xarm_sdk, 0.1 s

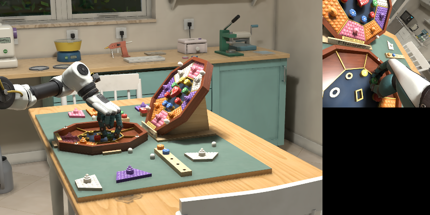R 382 -413 831, 0 0 -100, 19 -98 0, 15, tips 15 30 124, 24 60 126, 6 60 125, -10 43 56, -22 42 51. Base. Camera -989 -1455 1331, 83 51 -24, 52 -85 -2
arm.set_servo_cartesian([381.8, -412.5, 830.6, 179.7, 0.1, 10.8])
arm.set_gripper_position(132)
arm.move_thumb(15.0, 30.1, 124.2)
arm.move_index(24.1, 59.7, 125.8)
arm.move_middle(6.0, 60.3, 124.6)
arm.move_ring(-10.1, 43.1, 55.7)
arm.move_little(-21.9, 42.1, 50.5)
base.move(0.0, 0.0, 0.0)

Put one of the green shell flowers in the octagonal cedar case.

arm.set_servo_cartesian([381.7, -412.3, 832.2, 179.7, 0.1, 10.9])
arm.set_gripper_position(181)
arm.move_thumb(14.9, 26.0, 124.2)
arm.move_index(23.5, 63.7, 125.8)
arm.move_middle(6.0, 64.3, 124.7)
arm.move_ring(-10.4, 42.6, 55.9)
arm.move_little(-21.3, 41.6, 50.9)
